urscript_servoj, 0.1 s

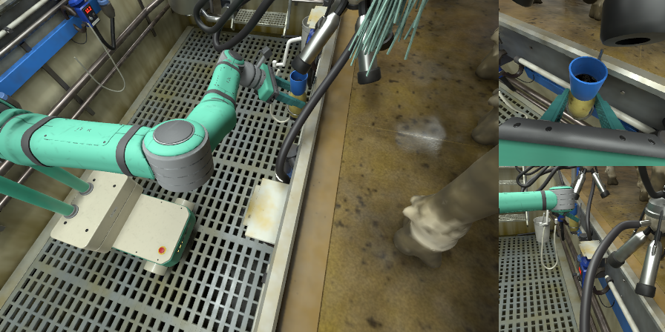R joints -1 91 -107 104 30 -74 -82, 642 501 968, 75 32 -58, 41 -91 2, 61. Camera 691 -105 1571, -20 43 -88, 95 29 -7
servoj([-0.0201, 1.5940, -1.8625, 1.8093, 0.5297, -1.2942, -1.4390])
rq_move(134)

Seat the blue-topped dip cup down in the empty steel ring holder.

servoj([-0.0096, 1.5844, -1.8501, 1.7812, 0.5834, -1.2444, -1.4746])
rq_move(146)
